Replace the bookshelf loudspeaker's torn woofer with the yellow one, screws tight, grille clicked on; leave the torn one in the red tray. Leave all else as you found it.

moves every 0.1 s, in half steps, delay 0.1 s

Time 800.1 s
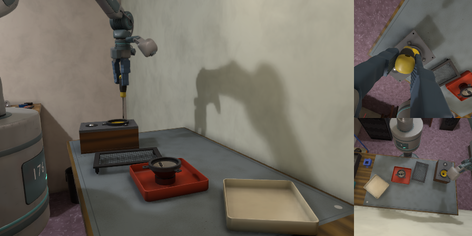C511 R443522551499600500575501434028e413418469

R497502497
R495504493
R493504492
R491504488
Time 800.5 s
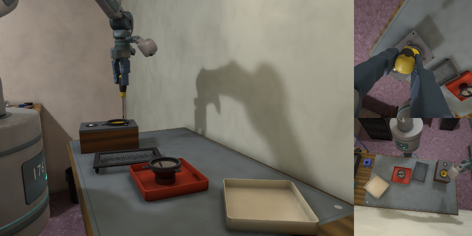C511 R443522550500600501575501434028e413418469

R490504487
hold
hold
hold
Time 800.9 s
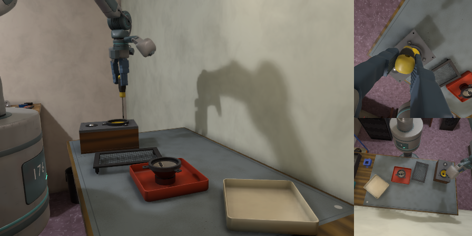C511 R442522550501600502575501434028e412416468

R491502495495548504500
R487500494495596504500
R483500496497614503500
R481500497499616503500
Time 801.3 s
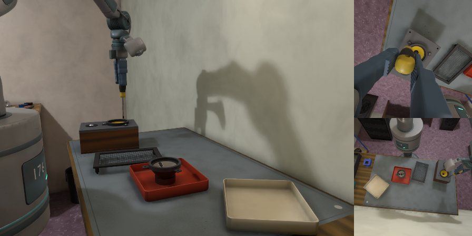C511 R441522549501600501538500407028e411416468

R480500499501616502500
R482500503501614504500
R485500506501614504500
R486498508501614504500
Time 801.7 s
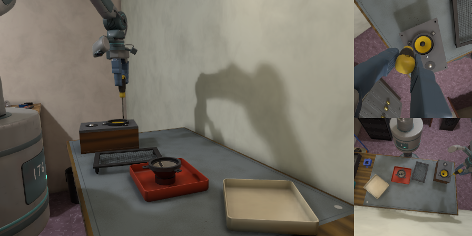C511 R438522550501600500453500412028e409416469

R489498511501614504500
R492498512503614503500
R496498512503614503500
R499498513503614501500
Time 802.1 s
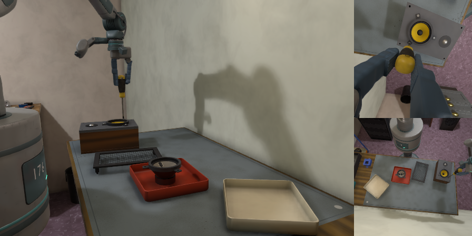C511 R436522552501600499405500469028e409418470

R501500514503614501500
R504500511503614501500
R508500510504614500500
R511500506502614499500
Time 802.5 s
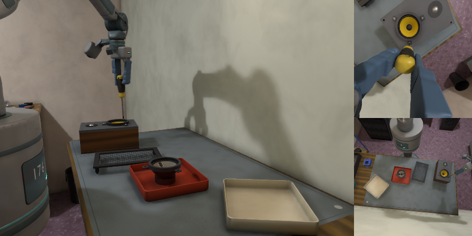C511 R437522555500600499422500562028e410421473

R512500504502614499500
R513500501502614499500
R514500497501614497500
R512500493501614497500
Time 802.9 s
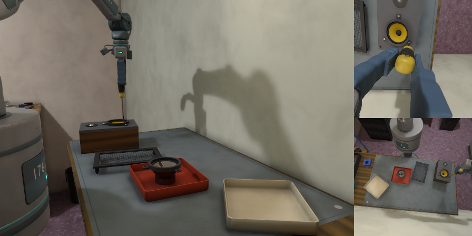C511 R440522557499600500497500600028e412422474

R511500489501614497500
R510500487499614498500
R509500486500614500500
R506500483500614500500
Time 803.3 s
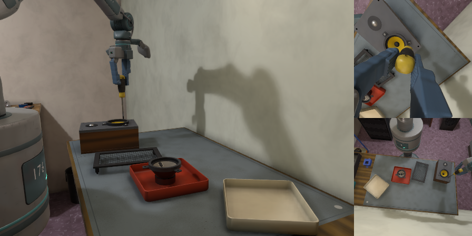C511 R443522555499600501575500566028e413422472

R502500482497614499500
R498500484497606499500
R497500488498564501500
R497500493500522500500
